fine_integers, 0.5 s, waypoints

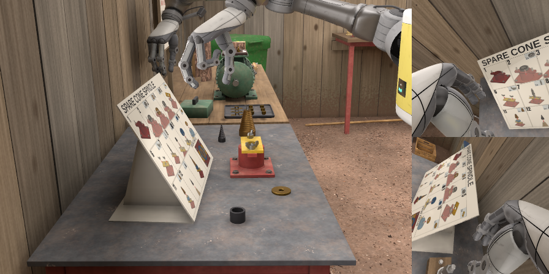R 767 -257 265, 0 0 -100, 51 86 0, 34, tips 14 25 134, 26 76 136, 7 76 135, -11 43 71. L 622 189 307, -1 -1 -100, -94 -35 1, 54, tips 13 -16 134, 25 -86 136, 7 -86 135, -11 -44 72. Base. Camera 593 1168 474, 4 -96 -29, -100 -3 -3
76664,-25737,26496,-8275,-30276,-55,3439,1443,2547,13425,2607,7579,13580,674,7632,13526,-1064,4325,7124,62181,18910,30662,25779,-17828,-25,5393,1293,-1598,13378,2546,-8595,13555,686,-8629,13541,-1084,-4352,7153,0,0,0

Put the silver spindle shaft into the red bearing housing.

76666,-25752,24462,-8278,-30285,-56,3754,1443,2247,13425,2607,7879,13580,674,7832,13526,-1069,4385,7114,62057,18899,30761,25791,-17839,-7,5372,1252,-1567,13382,2542,-8592,13558,682,-8657,13537,-1084,-4322,7086,-10,-9,-1
